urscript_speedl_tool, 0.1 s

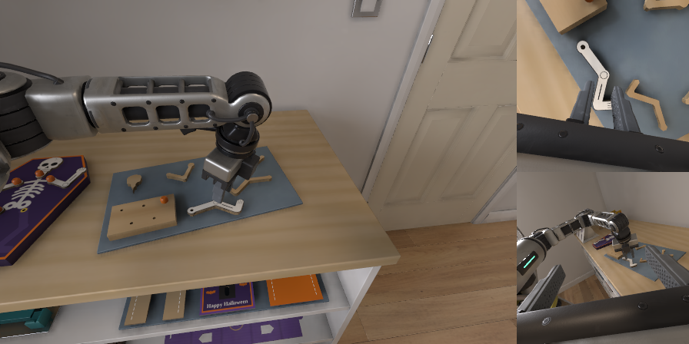R 301 89 201, -97 7 24, 25 11 96, 110. L -71 342 364, -26 96 12, 40 0 91, 25. Camera 403, 0 63 78, 100 0 0

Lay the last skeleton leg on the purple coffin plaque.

speedl(in_tool([0.000, 0.000, 0.000, 0.00, 0.00, 0.00]), a=5) # right
rq_move(0) # right
speedl(in_tool([-0.022, 0.000, 0.077, 0.00, 0.00, 0.00]), a=5) # left
rq_move(197) # left
